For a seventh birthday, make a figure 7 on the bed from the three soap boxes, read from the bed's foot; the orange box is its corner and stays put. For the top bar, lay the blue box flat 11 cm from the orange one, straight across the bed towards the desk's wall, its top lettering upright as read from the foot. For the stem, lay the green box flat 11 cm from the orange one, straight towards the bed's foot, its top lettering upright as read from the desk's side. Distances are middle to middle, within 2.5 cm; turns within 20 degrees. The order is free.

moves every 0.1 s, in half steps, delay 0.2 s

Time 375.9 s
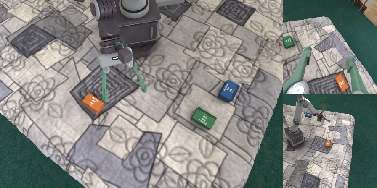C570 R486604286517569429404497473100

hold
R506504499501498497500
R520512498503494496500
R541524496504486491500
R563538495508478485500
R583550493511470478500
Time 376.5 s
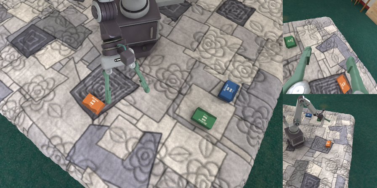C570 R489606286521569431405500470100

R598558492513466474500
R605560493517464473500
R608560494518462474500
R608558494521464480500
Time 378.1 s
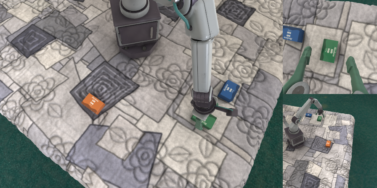C570 R563653282537593490442514420100

R515512499490498507500
R509508500495498503500
hold
hold
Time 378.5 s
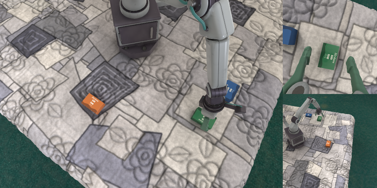C570 R568658281528594482443501418100

R500500500498500501500
R504502498494502501500
R508504493488502500500
R512510489479504500500
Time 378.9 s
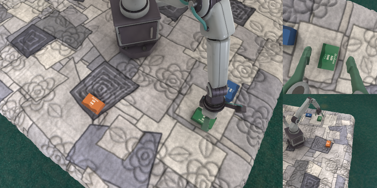C570 R568658281527594480443499418100

R516518484473506501500
R516538487482504501500
R509554491
R502546499510498501500
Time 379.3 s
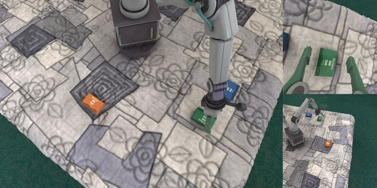C570 R571662279527590465441487420100

R497528506521496500500
R495516507520496498500
R496512505517496498486
R497508504512496500500
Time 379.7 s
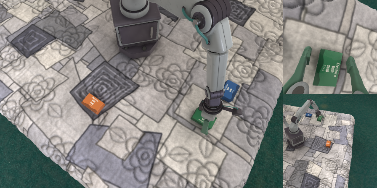C570 R571670279526593474442493419100

R497506504507498501500
hold
hold
hold
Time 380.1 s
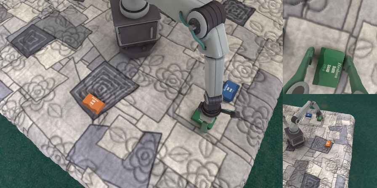C570 R570672280527594481444500417086

R500498500500500500468
hold
R500500500
hold
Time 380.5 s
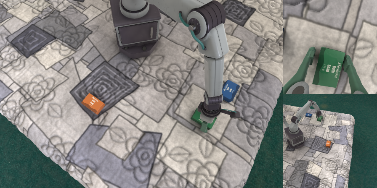C570 R570672279527594481444500417073

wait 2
R500494500500500500494
R500480500
R500468500
R500462500
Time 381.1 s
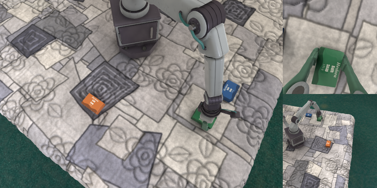C570 R570671280527594481444500417059

R500464500
R500470500
R500482500
hold
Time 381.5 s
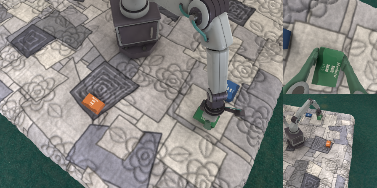C570 R570664280527594481444500417059

hold
hold
R490498499501496502500
R477494499503492501500
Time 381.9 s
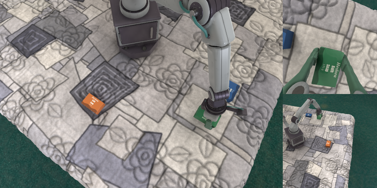C570 R570662280527594481444500417059

R454488500504488503500
R434486500505482504500
R412486498507476505500
R399486498509474504500
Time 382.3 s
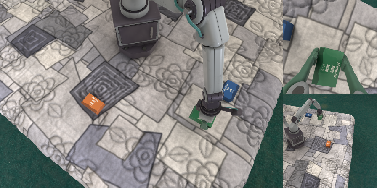C570 R563660279527595485450501413059

R391486500508474502500
R385488501505472502500
R385490501504472500500
R382492501504474498500
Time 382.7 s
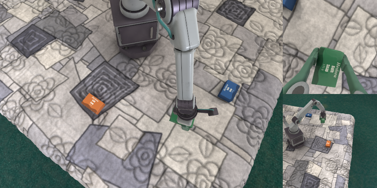C570 R541657279528596496468505405059

R380494502502474499500
R380494502499474498500
R383494502497472499500
R382494501497472499500
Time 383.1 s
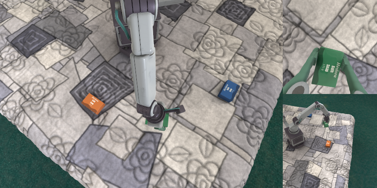C570 R515655279530595503488507401059

R379496500496472500500
R379498500496472500500
R379500500496472500500
R379500500494470501500
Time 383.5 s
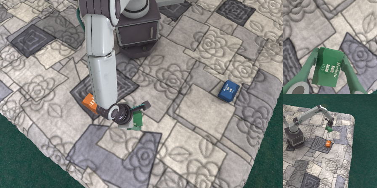C570 R488654279531595506509504400059

R377502501492468502500
R380506502492466502500
R382510501495464503500
R385516499496460505500
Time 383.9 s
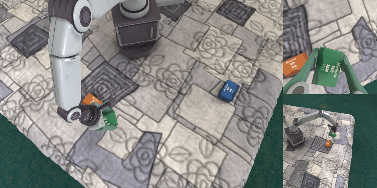C570 R462654279530595509532499405059

R396524502498458505500
R412532505500458504500
R432538505501462502500
R453542505503466501500
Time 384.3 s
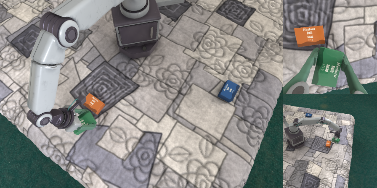C570 R438659279525596515559497420059

R470540507504470503500
R481536508504476503500
R489530504503482501500
R495522503500488500500
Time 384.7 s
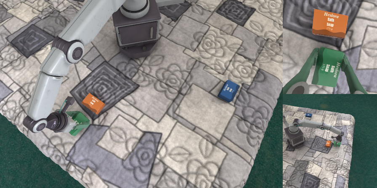C570 R428667281520595523577499437059

R497514504500492500500
R498508501500494500523
hold
R500504500
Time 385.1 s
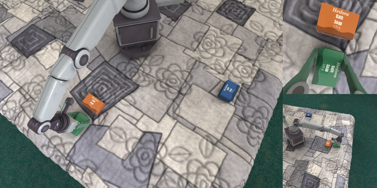C570 R427671281518595525583499444060

hold
hold
hold
R499496498502494504518
R499490498504488507500
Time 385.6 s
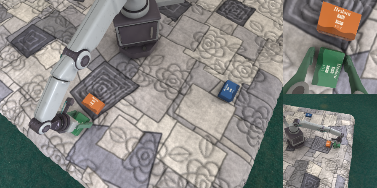C570 R427672282518595525583500444082

R498480496505476513500
R500470496508464519500
R507464496511456521500
R514462497514450522500
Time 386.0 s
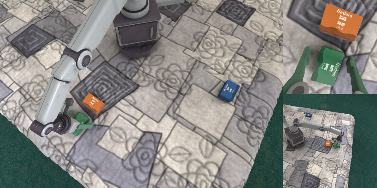C570 R426670281509595529588506453100

R522462499516444521500
R530466502518444520500
R540472506519444517500
R548476508520444516500
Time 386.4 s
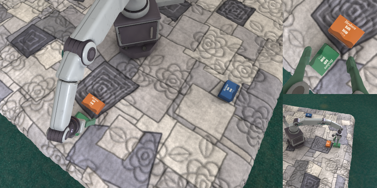C570 R429662281482591537597523490100

R558480510521446514500
R566484512523446513500
R574488514524446510500
R584490516524448507500
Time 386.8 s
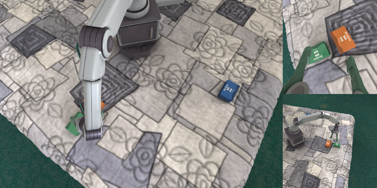C570 R439656282455582535588533535100

R594494517524448507500
R597496520523448505500
R605498522523450504500
R608502523522452502500
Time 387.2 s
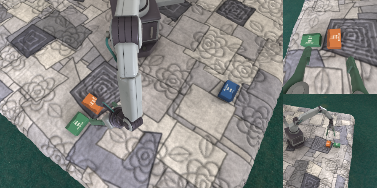C570 R458654286436572526563529572100

R613502523519454501500
R614504522516456500500
R616506521515456499500
R620506524515458499500
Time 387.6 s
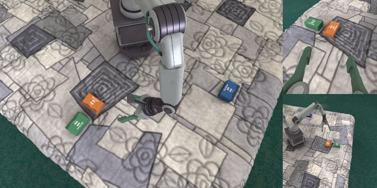C570 R481654291427567511530517594100

R618506524513460500500
R620508524511460499500
R622508523508460498500
R624508523507462496500
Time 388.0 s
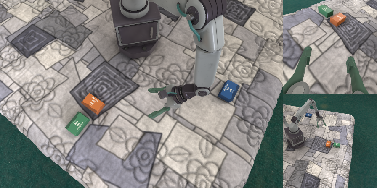C570 R507655296426567493497507600100

R624508523507464496500
R622508523505466497500
R623506524505466497500
R624506526505466497500
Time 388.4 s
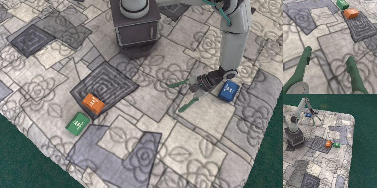C570 R534657302431568476468501595100

R621506525504468498500
R622506527504470498500
R619502526504470498500
R617500527503470496500
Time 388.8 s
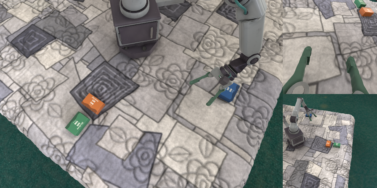C570 R561658308440570462445498583100

R608498528501472497500
R597498527502476499500
R583498523502478499500
R564496517501482497500
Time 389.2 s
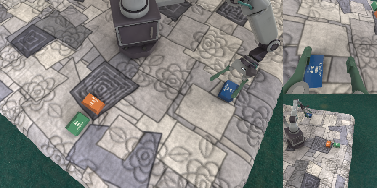C570 R586658314450571451428497569100

R543496513501486497500
R524498507499492498500
R513500502499496498500
R507500501
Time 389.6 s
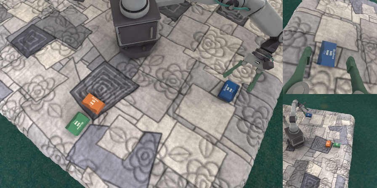C570 R601657319458572445419497558100

hold
hold
R494506494498500501500
R490516485495500503500
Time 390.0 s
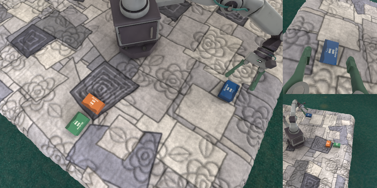C570 R603657319459572444418498557100

R482530476491500505500
R478542471488498507500
R479546475492498502500
R487540484497498499486
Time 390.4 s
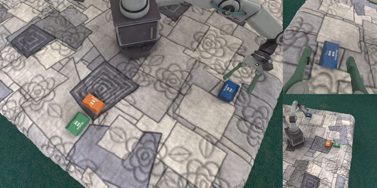C570 R601660316458570442418498557100

R494528489501498497500
R497520495
R499508498501500497500
hold
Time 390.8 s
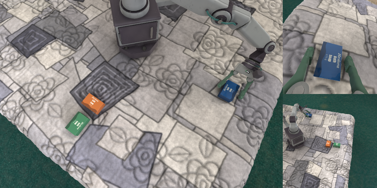C570 R597669312458567439417499556086

hold
R500500500500500500468
hold
hold
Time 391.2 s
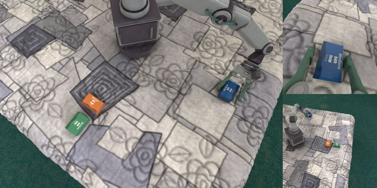C570 R597670312459568439417500556086

hold
R500498500
R500488500
R502474499500500500494
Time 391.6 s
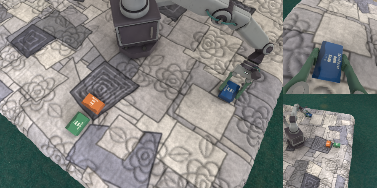C570 R597670312459568439417500556060

R500464500
R500460500
R500466500
R500476500
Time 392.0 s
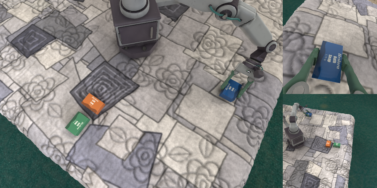C570 R597665312459568439417500556060

R500488500
hold
hold
R491498500500504500500
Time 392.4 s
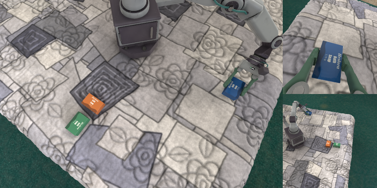C570 R597660312459568439417500556060

R477496499500508500500
R453492498501516502500
R430488497501522502500
R409488497503526501500
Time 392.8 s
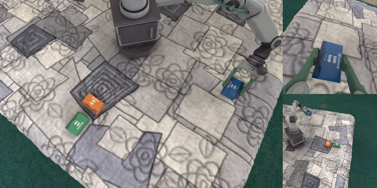C570 R595660312457568440419500558060

R393488497503530501500
R381488499500532500500
R377490501500532500500
R376492502503532501500
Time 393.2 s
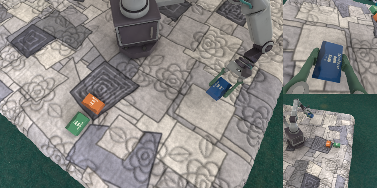C570 R575657311447568450431499572060

R374492503503534501500
R372492504501536502500
R372492504501536502500
R372492504503536501500
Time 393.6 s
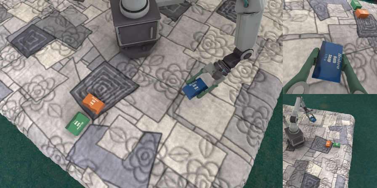C570 R548656311437569465450499587060

R373494505503536501500
R373494505502536504500
R371494506502536504500
R371494506502536504500
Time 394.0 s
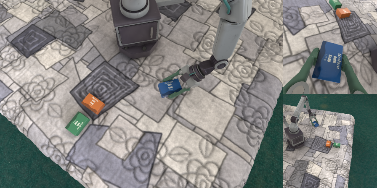C570 R520654312430569484476498597060

R373494505501536502500
R373496505501534502500
R374496507501534502500
R374498507499532503500
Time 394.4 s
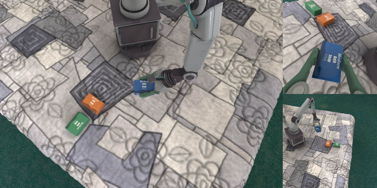C570 R492653313427568505503496600060

R374498507497532504500
R371502506497530504500
R371504506496528502500
R373508505495526503500
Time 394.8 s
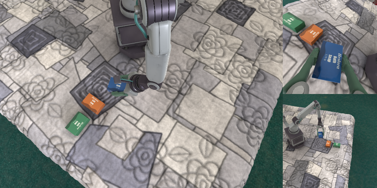C570 R464652315430568523528496596060

R375514504495524503500
R381522503497520504500
R390532503497516504500
R410542499497510504500
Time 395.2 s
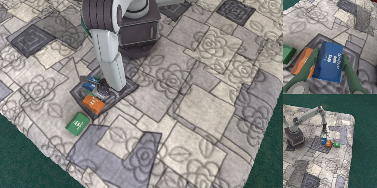C570 R437655317436568535548499588060

R432548496498504501500
R456546494
R474542494502498499500
R485532494
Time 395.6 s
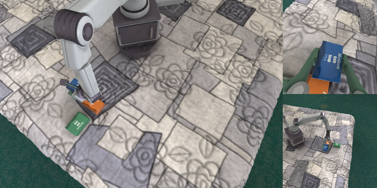C570 R417663317439568541556501583060

R493520495500500500522
R498510496
hold
hold
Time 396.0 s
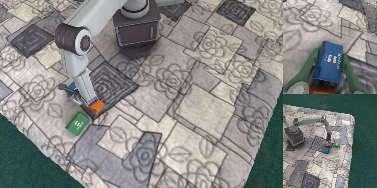C570 R413670316439567541556500583060

hold
hold
R502490499500500500518
R504476495
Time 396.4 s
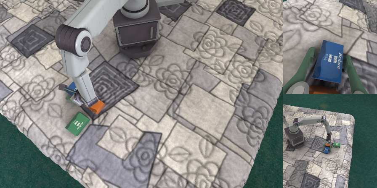C570 R413671316439568541556500583082

R511454492503500501500
R517434489
R523422483
R528416480
